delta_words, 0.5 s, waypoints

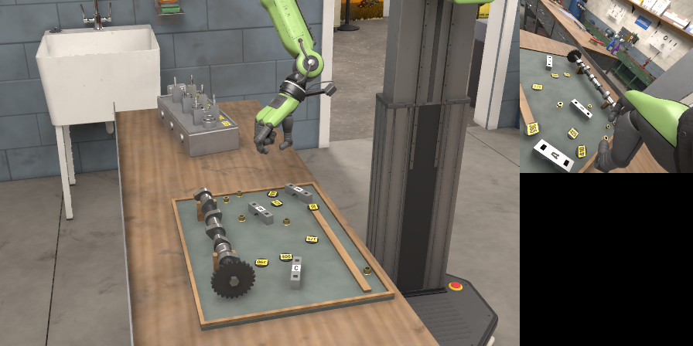R 24 581 1331, -9 99 -5, -75 -10 -66, 23, tips 16 20 107, 17 73 108, 6 43 75, -10 40 66. Base. Camera 1562, -1 43 90, 100 1 0

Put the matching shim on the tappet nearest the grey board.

R left 1 down 90 tipaway 0 open 1t500500500i500500500m500500500r500500500 B500500500
